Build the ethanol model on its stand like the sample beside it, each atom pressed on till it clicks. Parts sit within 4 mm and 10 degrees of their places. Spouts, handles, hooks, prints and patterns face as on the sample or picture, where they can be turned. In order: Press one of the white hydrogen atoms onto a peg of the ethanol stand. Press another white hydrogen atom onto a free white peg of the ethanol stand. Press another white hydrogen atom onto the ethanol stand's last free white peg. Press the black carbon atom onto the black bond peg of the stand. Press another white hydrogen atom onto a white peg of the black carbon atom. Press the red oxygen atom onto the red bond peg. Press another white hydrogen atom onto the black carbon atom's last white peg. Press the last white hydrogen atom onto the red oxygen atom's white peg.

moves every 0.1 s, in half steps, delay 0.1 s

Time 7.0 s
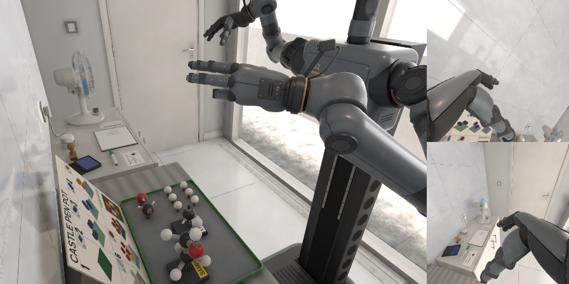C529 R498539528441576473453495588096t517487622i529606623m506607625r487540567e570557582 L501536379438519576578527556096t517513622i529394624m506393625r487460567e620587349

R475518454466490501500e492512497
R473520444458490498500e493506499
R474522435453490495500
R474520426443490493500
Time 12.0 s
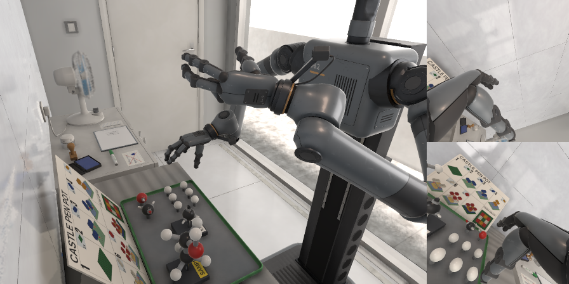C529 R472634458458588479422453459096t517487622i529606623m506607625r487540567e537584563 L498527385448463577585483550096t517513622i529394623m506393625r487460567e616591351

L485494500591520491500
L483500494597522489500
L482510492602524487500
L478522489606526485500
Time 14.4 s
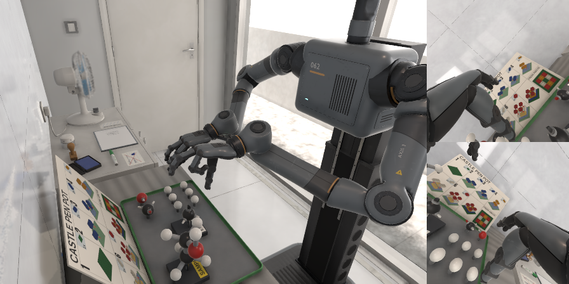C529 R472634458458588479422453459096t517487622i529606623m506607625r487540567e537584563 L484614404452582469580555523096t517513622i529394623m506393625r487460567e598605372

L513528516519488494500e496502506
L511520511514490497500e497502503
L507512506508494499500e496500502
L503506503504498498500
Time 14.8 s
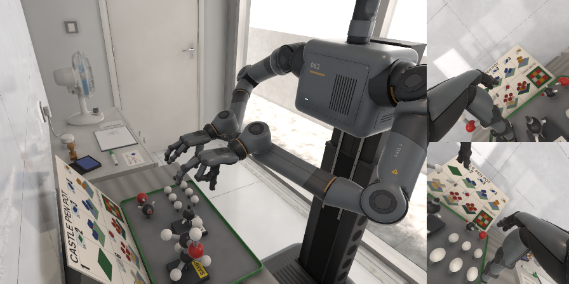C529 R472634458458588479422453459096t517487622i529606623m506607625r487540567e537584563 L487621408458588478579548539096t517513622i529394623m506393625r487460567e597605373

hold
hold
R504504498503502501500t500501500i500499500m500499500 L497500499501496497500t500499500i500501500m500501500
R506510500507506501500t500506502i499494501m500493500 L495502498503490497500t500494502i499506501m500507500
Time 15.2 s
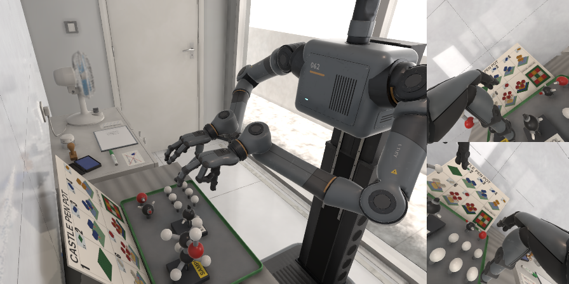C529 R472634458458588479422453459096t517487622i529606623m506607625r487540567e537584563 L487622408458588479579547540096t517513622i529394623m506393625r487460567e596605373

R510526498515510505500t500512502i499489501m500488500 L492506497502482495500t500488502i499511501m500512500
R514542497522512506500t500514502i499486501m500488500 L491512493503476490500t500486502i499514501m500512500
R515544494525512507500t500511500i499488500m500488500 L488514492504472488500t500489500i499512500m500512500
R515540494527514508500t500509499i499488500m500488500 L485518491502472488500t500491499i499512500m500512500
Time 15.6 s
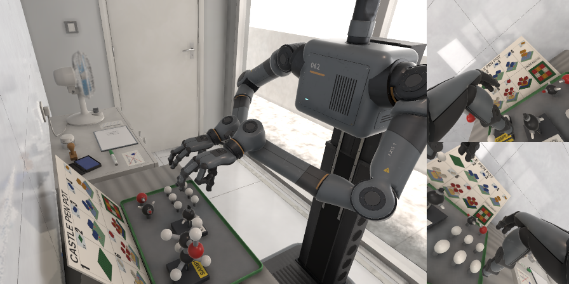C529 R473639458455589491420455460081t517498624i528595625m506596625r487540567e537590559 L486623407465591476575542551081t517502624i528405625m506404625r487460567e592606378

R513534495525514507500t500509499i499489500m500488500e494538459 L486518493501474491500t500491499i499510500m500512500
R510526494520510507500t500512500i499488500m500488500 L489518494501478493500t500495500i500505500m500505500
R504522498515506505500t500512500i500495500m500490500 L491514495500484496500t500495500i500503500m500504500
R501522502510504503500t500504500i500495500m500495500 L495510498499488498500t500495500i500502500r500500499
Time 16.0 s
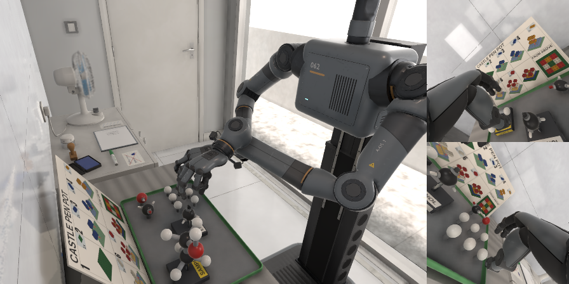C529 R476647458450586510419458460055t517510623i527580625m506582625r487540567e536598551 L483627405477593472567536565058t517492623i527418625m506417625r487460567e586606386

R498516501t500502500m500497500 L497506499499492498500t500483499i499508500m500508499r500500497
R498510501502502499500t500498500i500499500m500499500 L497504499t500499500i500501500m500501500r500500499
R498504501t500510499i500495499m500494499r500500499 L499502498500498500500t500502500r500500501
R500502500500500500500t500502500i500499500m500499500r500499500
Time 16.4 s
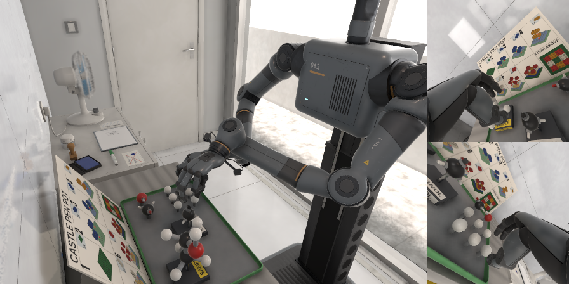C529 R475650458449585516418459460044t517515624i526576625m506576625r487540567e537601548 L483629405480593470563535569042t517481623i526423625m506422624r487460565e584606389

Rt500507499i500496499m500497499r500500499 Li500498500
Rt500498500i500502500m500502500r500500501
hold
hold
R496510502
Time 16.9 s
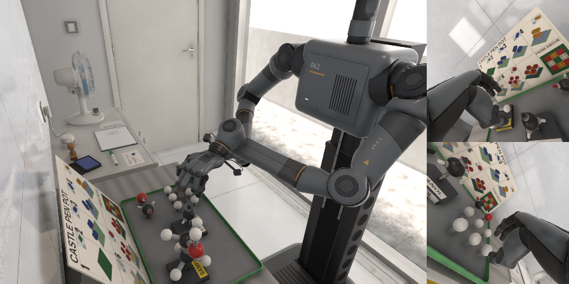C529 R475651458449585516418459460038t517520623i526574624m506574624r487540567e537601548 L483629404480593470563536570052t517487623i527419625m506419625r487460567e584606389

R493522503
R491528504
R489528505t500503500i500498500m500498500
R489528505t500508500i499493500m500492500
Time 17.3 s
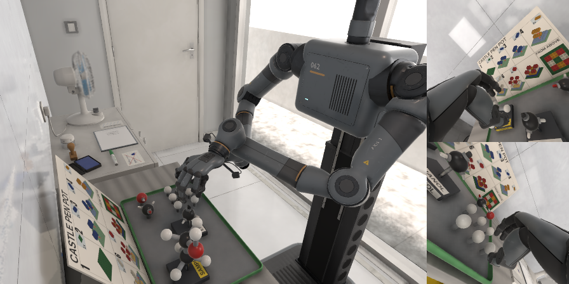C529 R474655459449585516418459460040t517519623i526575624m506575624r487540567e537601548 L483629404480593470563535570052t517487623i527419625m506419625r487460567e584606389

R493524503t500512500i499489500m500489500
R496514502t500507500i499492500m500493500
Rt501511498i500495499m500496499r500500498
R500500500t503528489i499488496m500488494r500500497
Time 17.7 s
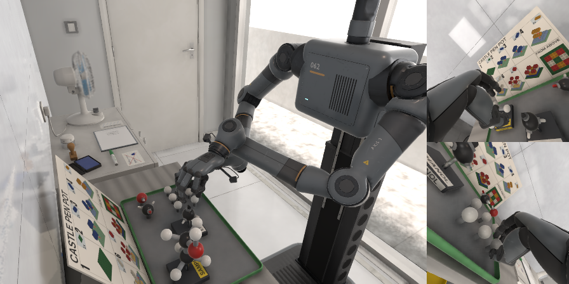C529 R472659459449585516418459460022t517527623i525566624m506566624r487540567e537602547 L483629404480593470563535570052t517487623i527419625m506419625r487460567e584606389

Rt506544477i498479491m500479489
Rr500500497
Rt505536483i498480493m500480491r500500497
Rt504531487i499483495m500482493r500500497
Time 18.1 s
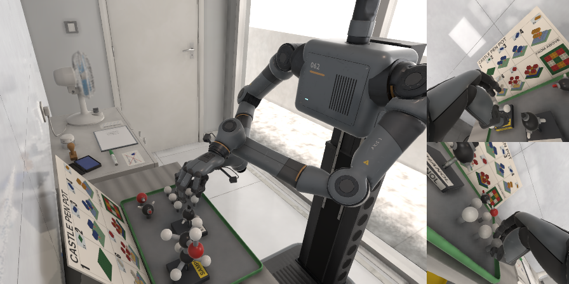C529 R472660459449585516418459460018t517531622i525565624m506566624r487540564e537602547 L483629404480593470563536569052t517487623i527419625m506419625r487460567e584606389

R500496500t504530487i499484495m500483493r500500497 L498500501
R498486501t504528488i499485495m500484493r500500497 L496510506501496497500
R498474501500498500500t504525490i499487496m500486494e491488510 L494520511500492496500
R498470505497494499500t503523492i499488496m500487495r500501497e489476522 L494532522500484496500
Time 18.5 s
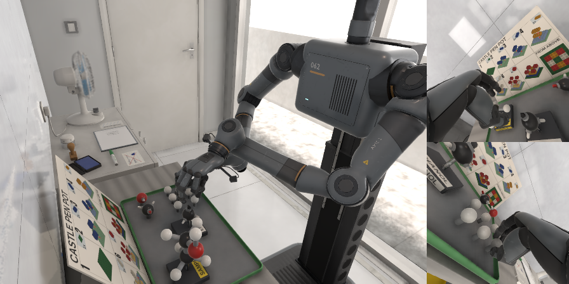C529 R472658459449585516418459460018t516531623i525565624m506566624r487540560e537602547 L482630405481594470562535570052t517487623i527419625m506419625r487460567e583606390

R497474510494488496500t503521492i499489496m500488495 L492540529501480493500e469490547
R497480519490480491500t503520493i499489497 L490542534501478491500e460480546
R493486525487474488500i499490497m500489496r500501499 L491540532501480493500e461476542
R489490531485472484500t503523492i499488496m500487495 L496532521502484495500e473480530
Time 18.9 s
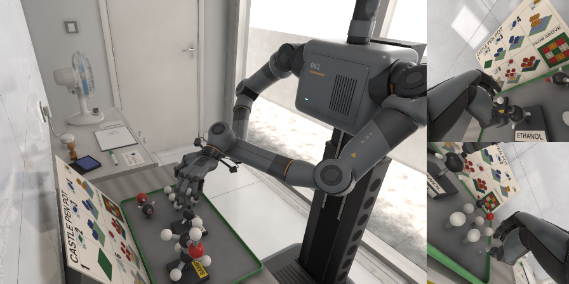C529 R472653460450586509420459455019t517530623i525565624m506566624r487541557e535595554 L481637409489594469555532577052t517487623i527419625m506419625r487460567e577604399

R485490532485476480500t502524491r500501499 L497524510501490497500e483488518
R479488532488486475500t503527490i499486496m500485494 L499514503e491494506
R468484528490496470500t503526490i499487496m500487494r500501500
R458478513492508471500m500486494 L502500499502500499500
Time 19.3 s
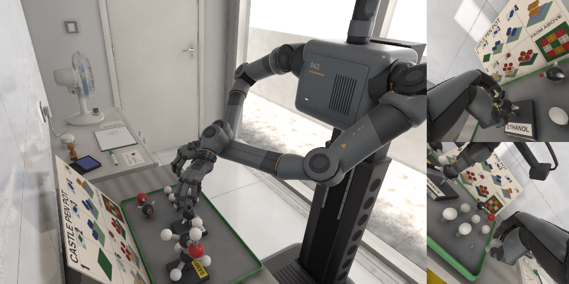C529 R469651467464593491424465445019t517530623i525565624m506566624r486542556e533579564 L480644413495595468547530583052t517487623i527419625m506419625r487460567e572601403

R454472497496518474500t503527489i499486495
R453468480498520479500t504531487i499484495m500484493
R457468468499516487500t504534485i499483494m500482492 L499500498
R470474469501510493500t505536483i499482493m500481491
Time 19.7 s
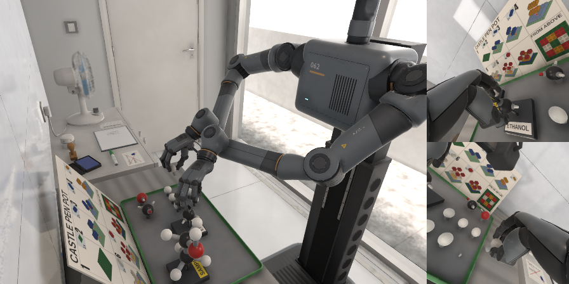C529 R460645467482598489414479453018t517530623i525565624m506565624r486543557e525572561 L480644413495595469547529583052t517487623i527419625m506419625r487460567e572601403

R482482477500506496500t504533485i499483494m500483492e477498479
R490490485t504526490i499487496m500486494r500500499
R493494492t503523492i499489497m500488495
R498498496t503522492
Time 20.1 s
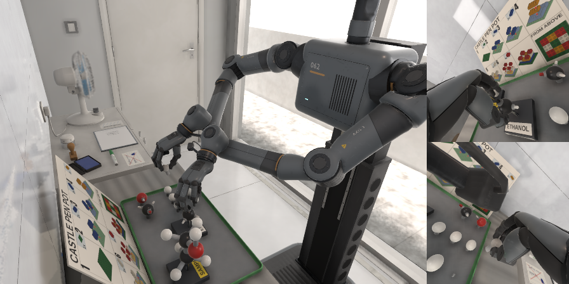C529 R456641461486598490411483457018t517530623i525565624m506566624r486543556e520571557 L480644413495595469547529583052t517487623i527419625m506419625r487460567e572601403

Rt503521493i499489497
Ri499490497m500489496r500500501
Rt502521493
hold
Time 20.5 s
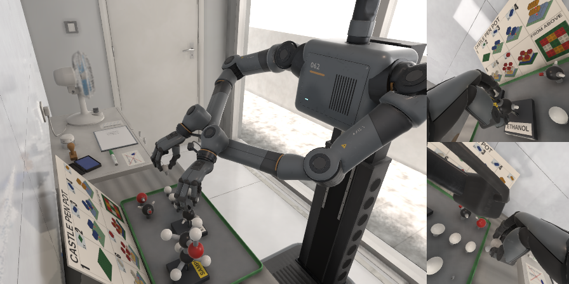C529 R455641461486598490411483457019t517530623i525565624m506566624r486543556e520572556 L480644413495595469547529583052t517487623i527419625m506419625r487460567e572601403

hold
R505496485498500494500t503523492i499489496m500488495 L499508498
R508494473498500490500 L500518494e497498497
R506494478498500490500 L499522492e495496493
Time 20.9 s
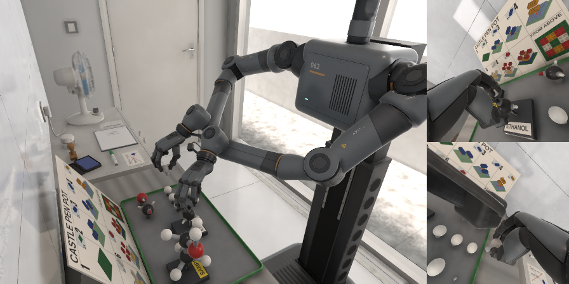C529 R456640459488599489411484457019t517530623i525565624m506566624r486543557e519572556 L480645413496595469547529583052t517487623i527419625m506419625r487460567e572601403

R503498490t503525491i499488497m500487495 L499522492e495494493
Rt503526490i499487496 L500514496e496496495
Rm500486494 Le497500499
hold
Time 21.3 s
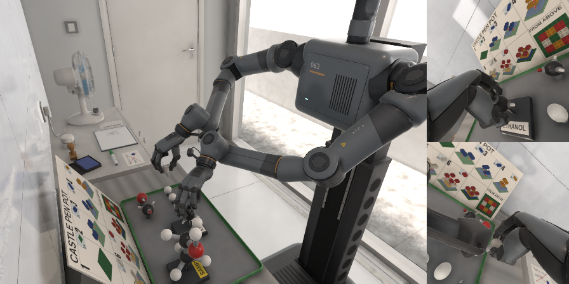C529 R457640457492599488411487457019t517530623i525565624m506566624r486543557e518572554 L480649412496595469547529583052t517487623i527419625m506419625r487460567e572600402

hold
Rt503524491i499488496m500487495 L500506496499500498500t500497500i500503500m500503500
L500514494t500491500i499508500m500508500e495496498
Lt500488500i499512500m500512500e494494496
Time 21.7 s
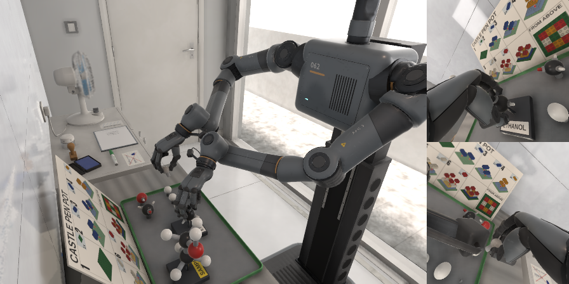C529 R457640457491599488411487457019t517530623i525565624m506566624r486543557e518572554 L480649411496595469547529583050t517486623i527421625m506420625r487460567e572600402

Lt500489500i499511500m500511500
L500500500t501489498i500506499m500505498r500500499
Lt503471491i499514496m500513495r500500497
Lt505454479i498523492m500521490
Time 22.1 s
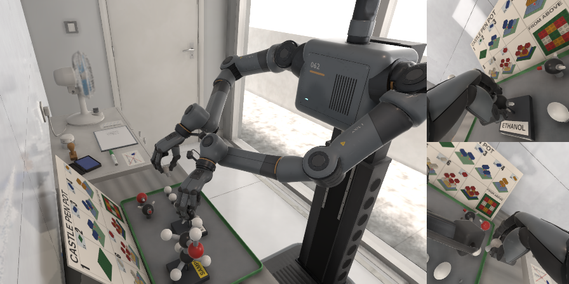C529 R457640457491599488410487457019t517530623i525565624m506566624r486543557e518572554 L480650411496595469547529583034t517478624i526429625m506428625r487460566e571599402

Lt506452477i498525491m500523490r500500497
Lt507451475i498528490m500526489r500500497
L500496500t507452476r500500497
L502486499t506456479i498525491m500524490r500500497e495494489
R501500497 L503474501500506500500t505461483i498522493m500521492r500500497e497494477
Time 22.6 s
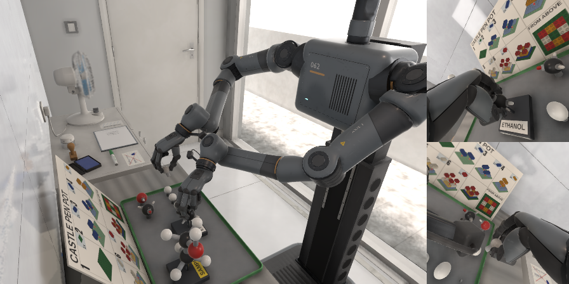C529 R457640457491599488410487457019t517530623i525565624m506566624r486543557e518572554 L480650411496595469547529583031t517476623i526429625m506429624r487460562e571599402

R507498486498500494500 L506468504498516501500t504466487i498519495m500518494e505500465
R515496472495500489500 L510468509500524500500t503471490i499516496m500515495r500499497
R518494460492500481500 L515472509500532500500t503475492i499514496m500513495
R519498451490500476500 L515476511500536500500t503478494i499512497m500512496
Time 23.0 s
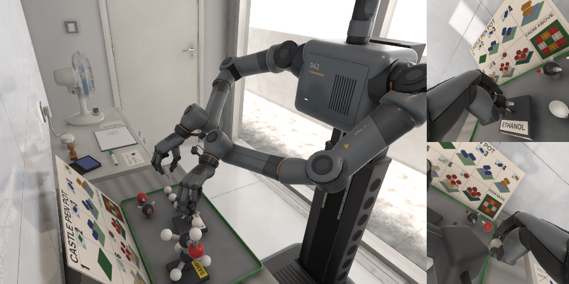C529 R458640454496599487410490457019t517530623i525565624m506566624r486543557e517573553 L481645412493595469556529578032t516477623i526429625m506429625r487460559e572599395

R518500449486500471500 L515480511500538500500t502480495i499511497m500511496r500499499
R515500453485500467500 L513482512500538500500t503477494i499512497m500512496
R513500458482498466500t503527490i499486496m500485494 L513484512502540499500t503475493r500499499
R511504463483498468500t504531487i499485495m500484493e482494477 L513484510502540499500t503470490i499514496m500514495
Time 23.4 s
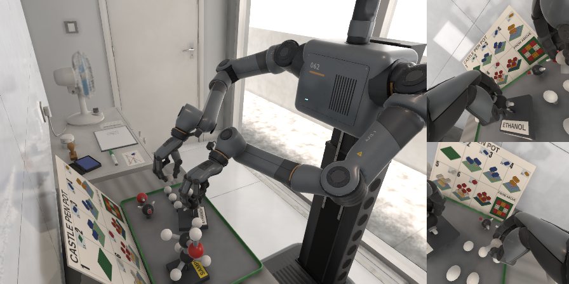C529 R463640443517596478410506457019t517530623i525565624m506566624r486543557e513574547 L483641414485595472575529559032t517478624i526430625m506430625r487458557e578600384

R511504468481498469500t504534485i499483494m500482492 L513486510500538500500t504466488i499517495m500515494r500499500
R508504471481498469500t504533485 L513488510500538500500t504462485i499519494m500518493
R505504476481496469500t504532486m500483492 L513488510500538500500t504461485
R504506479481494469500t504528489i499486495m500485493 L512488508502538499500
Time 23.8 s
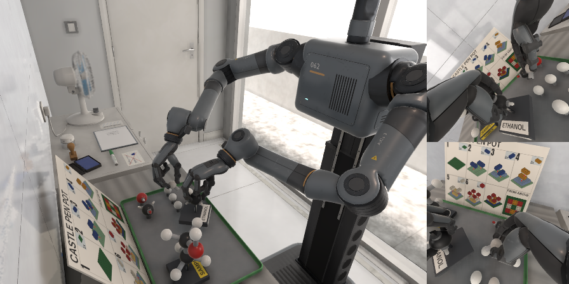C529 R466641435540585466414521453018t517530623i525565624m506565624r486543557e509573543 L486639417478595478589528535032t517478623i526430625m506430624r486457557e584598373

R503506481479494470500t503524491i499488496m500487494 L512488508502538499500t504464486m500517493
R506506483479496470500t502519494i499490497m500489496 L512488508500538500500t504467488i499517495m500516494
R504506483479494470500i499491497 L512490508500538500500t504469490i499515496m500515495
R505508485479492470500t502519494m500490496 L511492506502536499500t504471491i499514496m500514495
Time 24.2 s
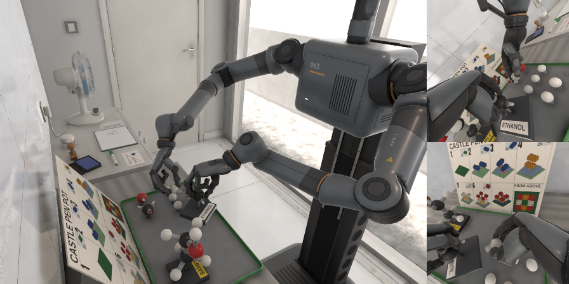C529 R467641430559568457423533445019t517530623i525565624m506565624r486543557e507576538 L488637419473595485596528508032t516477623i526430625m506430625r486457557e589594365

R506508487479492470500 L509492505502534499500t503472491m500513495
R506506487480492471500t503520493 L506494504500530500500t503473492i499513497
R506506489480492471500t503523492i499489497m500488495 L503496503500522500500m500512496e503478480
R507506491480490471500t503525491m500487495 L503496501503514501500t503474493
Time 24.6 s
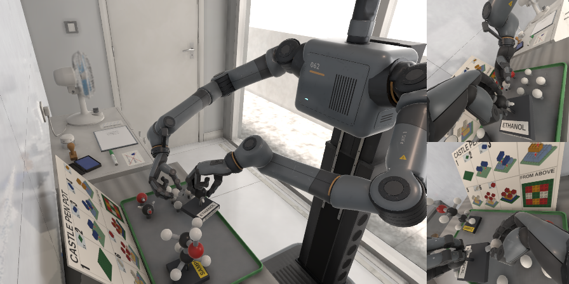C529 R468642427575546453435539435019t517530623i525565624m506565624r486543557e508584529 L489637420471595493595528483032t517478624i526430625m506429625r486457557e592589358

R509504490481490475500t503526490i499488496m500487494 L503496501503510501500
R511502491485492478500t503528489i499487496m500486494 L503496501500506500500
R513502495490494485500t503525490i499488496m500487494 Li499512497
R511498495492496490500t503525491
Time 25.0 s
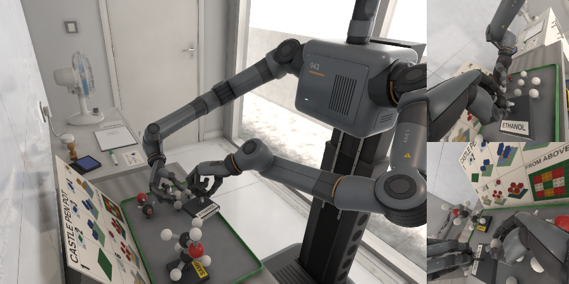C529 R470642425585524453448541425018t517530623i525565624m506565624r486543557e508589519 L490637421470595496593528476032t517478624i526430625m506430625r486457557e593587356

R509496496496498495500t503524491 Lt503472491i499513496m500513495
R508498499498500496500m500487495
R506498500t503523491i499489496 Lt503470490i499514496
Rt503523492m500488495 Lt503468489i499516496m500515495
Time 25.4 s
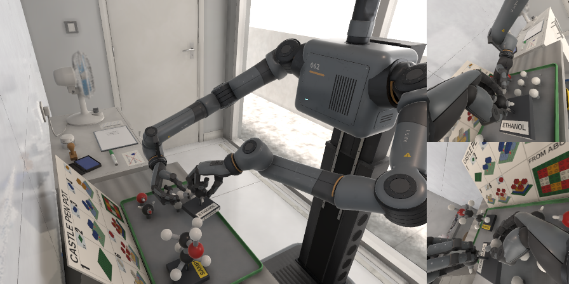C529 R472642424587518454451541423018t517530623i525565624m506565624r486543557e508591516 L490637421470595496593528476032t517478624i526430625m506430625r486457557e592587356

Lt504466488i499517495m500516494
hold
Lt503467488
Lt503468489i499516496m500515494
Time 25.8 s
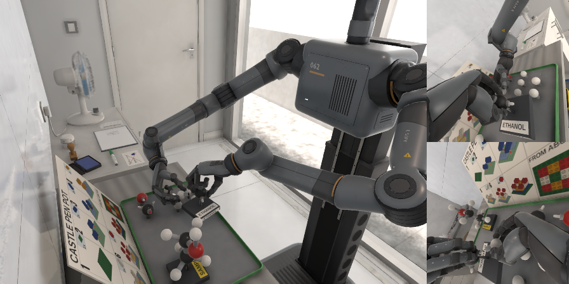C529 R472642424587517454451541423019t517530623i525565624m506565624r486543557e508591517 L490637421470595496593528476032t517477624i526430625m506429625r486457557e592587356

Lt503470490i499515496
hold
Lt503472491i499514496m500514495
Lm500513495
R503498501 L502496499t503473492
Li499513497
hold
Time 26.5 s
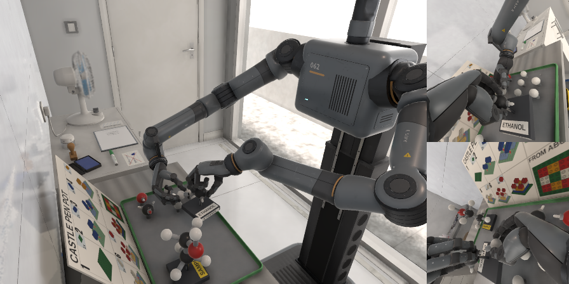C529 R472642424587518454451541423019t517530623i525565624m506565624r486543557e509591517 L490637421470595496593528476032t517478624i526430625m506429625r486457557e592587356

R502498499
hold
hold
R504498500501500502500 Lt503474493m500512496
R506496500
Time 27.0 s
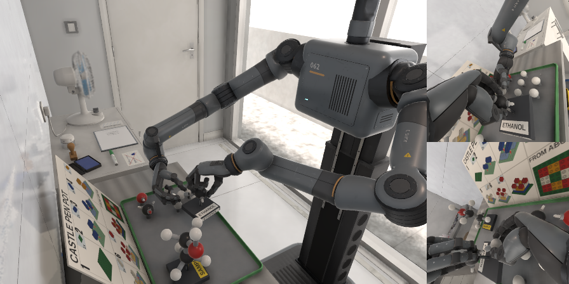C529 R472642424587518454451541423019t517530623i525565624m506565624r486543557e509591517 L490637420470595496593528476032t517478624i526430625m506429625r486457557e592587356

R510494498 Lt503474492
R512494497 Li499512497
R512494497
R510496498 Lt503471491i499514496m500514495
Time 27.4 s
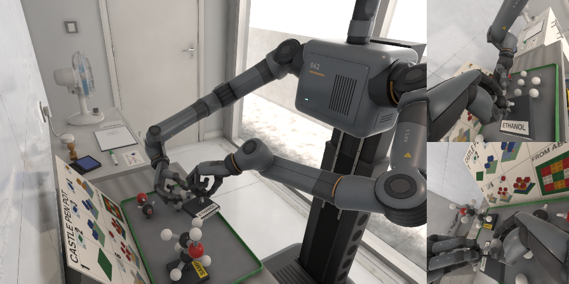C529 R474641424587518454451541423019t517530623i525565624m506565624r486543557e509591519 L490637420470595496593528476032t517478624i526430625m506429625r486457557e592587356

R510496498 Lt503470490i499515496
R510496498
hold
hold
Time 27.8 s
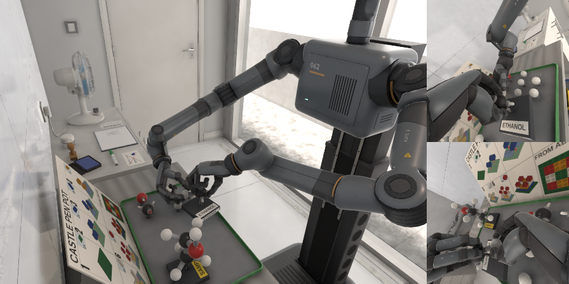C529 R476640423587518454451541423019t517530623i525565624m506565624r486543557e510591521 L490637420470595496593528476032t517478624i526430625m506429625r486457557e592587356

R502498499
hold
hold
Lt503472491i499514496m500513495
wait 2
R506498498t504531487i499485495m500484493 L501496502t504460483i498520493m500519492
R510496498t504532486i499484495m500483492e499494509 L499496503t506451475i498526491m500524489
R517494495t505536483i499481494m500480491 L494498502t507450474m500524489
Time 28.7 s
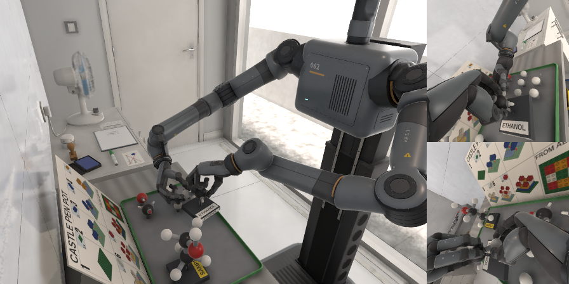C529 R477640423587518454451541423018t517530623i525565624m506565624r486543557e510591522 L490637420471595496593528476031t517478624i526431624m506430624r486457557e592587356

R525492492t506540479i498479492m500477489 L493498503t508448473i498527491m500526489
R530490490t507543476i498476490m500474487 L491500504i498525491m500524489
R534488488t508545474i498474490m500474488 L488500503
R536490488 L486500503i498522491m500521490
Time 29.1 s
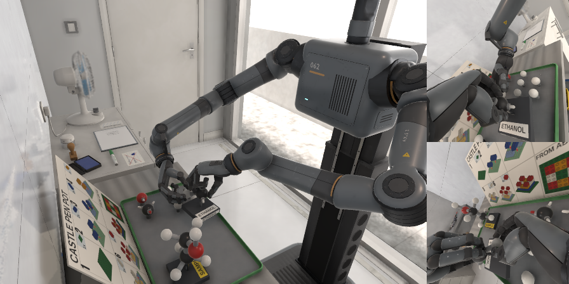C529 R478639423586520453449541424017t515532622i525565624m506567624r486543557e510590524 L489637421471596496593527476031t515482624i525436624m506435623r486457557e592587356

R535492486
L487500501
R530494488
R524496490 L489498500
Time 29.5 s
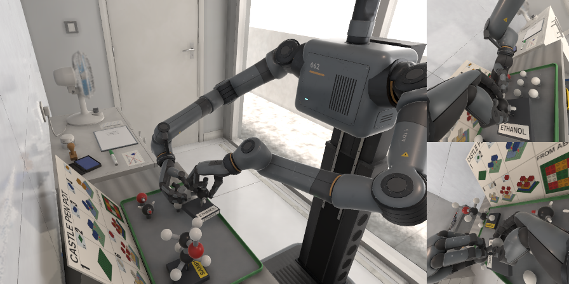C529 R479638423585520452448541425017t514534622i525566625m506569624r486543557e510590526 L489637421471596496593527476031t516487624i525440623m506439622r486457557e591587357

R517500493 L493498499
R507502495 L497496499
R497506499 L501494497
R492506501 L503494497
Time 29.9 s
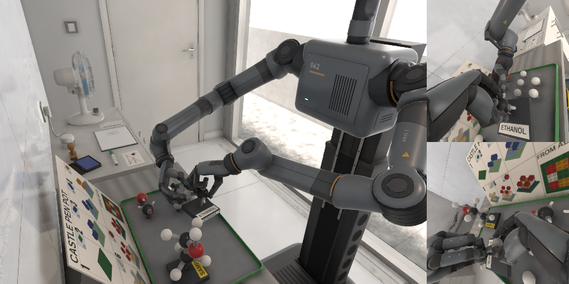C529 R478639423586519453450541424017t514533622i525566625m506568624r486543557e510590524 L489637421471596496593527476031t516484624i525437624m506437623r486457557e592587357

R491504504 L504494498t507444473i498523489m500522488
L504494500t507446474i498526488m500524487
R495500504t508545473i498475489
hold
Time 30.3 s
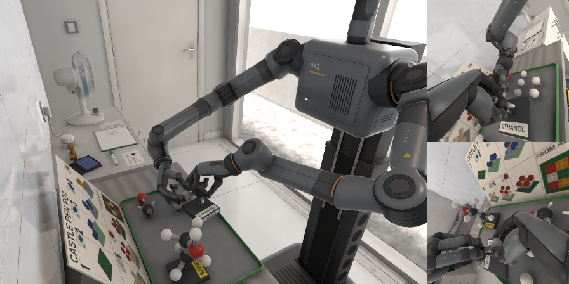C529 R477640423587518454451541423017t516532622i525565625m506566625r486543557e509590522 L489637420470595496593528476031t516480624i525433625m506433624r486457557e592587356

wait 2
Rt503526490i499487496m500487495
Rt500501500i500500501m500499500
Rt500499500i500501500m500501500
Rt500499500i500502500m500502500
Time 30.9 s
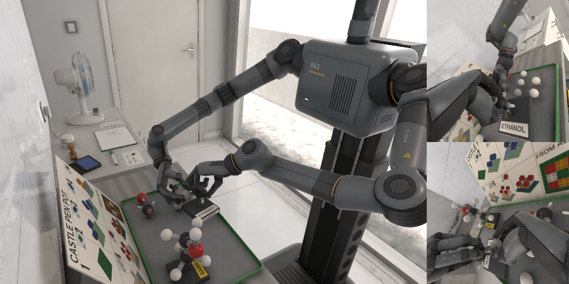C529 R477640423587518454451541423020t516529623i525566625m506567625r486543557e509590521 L489637421470595496593528476031t516480624i525434625m506433624r486457557e592587356

Rt500500499i500502499m500502500 Lt508448475m500526486
R500500500t500499499i500503500m500503500
Rt500491500i501508500m500508500r500499504
Rt501491500i501506500m500505500r500499505
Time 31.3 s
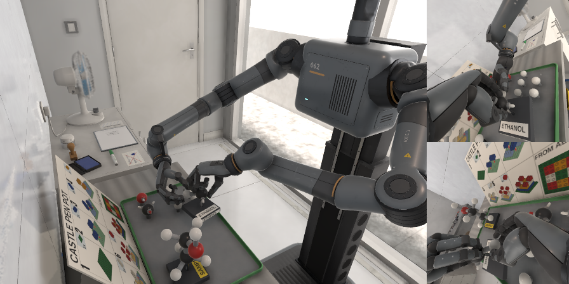C529 R476640423587518454451541423026t516527623i525569625m506570625r486543557e509590521 L490637420470595496593528476031t516480624i525434624m506433624r486457557e593587356

Ri500503500m500502500r500499505
Rt501498501r500499505
R493496505r500499504
R479494513r500499504
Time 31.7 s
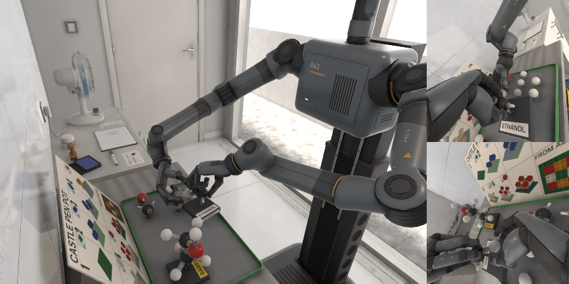C529 R476640423587518454451541423037t517519623i526573625m506573625r487541563e509590521 L490637421470595496593528476031t516480624i525434624m506433624r486457557e593587356

R471492518502500506500t500499500i500502500m500502500
R473490518507500512500
R480490515511502521500 L500486500500502500500
R492494512515502531500 L495470498500506500500
